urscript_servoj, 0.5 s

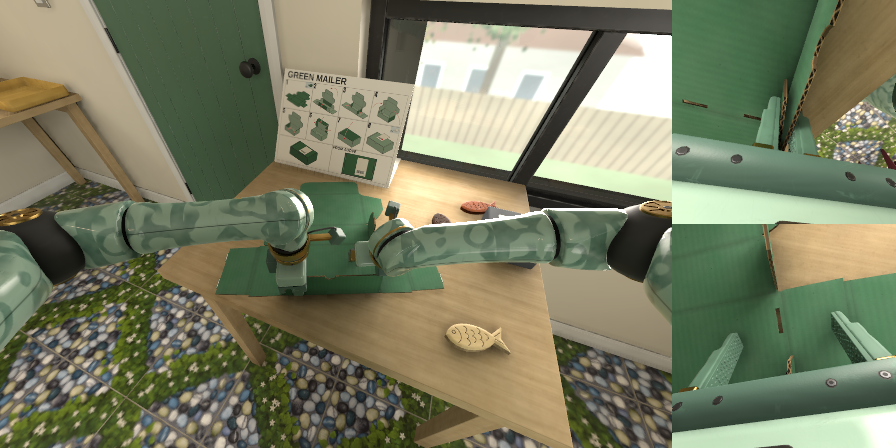R joints 90 28 -105 106 63 -84 114, 552 -91 19, 55 2 -83, 6 -100 1, 99. L joints 86 26 -91 103 106 -103 24, 464 79 30, 1 0 -100, -100 -8 -1, 11. Torso joints 250. Base. Head 0 46. Camera 183 0 506, 70 0 -72, 0 -100 0
servoj([1.5680, 0.4916, -1.8346, 1.8580, 1.0930, -1.4604, 1.9836]) # right
rq_move(25) # right
servoj([1.5014, 0.4569, -1.5894, 1.7981, 1.8540, -1.7978, 0.4226]) # left
rq_move(230) # left
set_torso([0.250])
set_base([0.000, 0.000, 0.0000])
set_head([0.0014, 0.7977])

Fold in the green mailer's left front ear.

servoj([1.5603, 0.4744, -1.8465, 1.8374, 1.0933, -1.4726, 1.9848]) # right
rq_move(24) # right
servoj([1.5275, 0.4366, -1.5920, 1.8078, 1.8823, -1.8102, 0.4486]) # left
rq_move(214) # left
set_base([0.000, 0.000, 0.0001])
set_head([-0.0004, 0.8001])
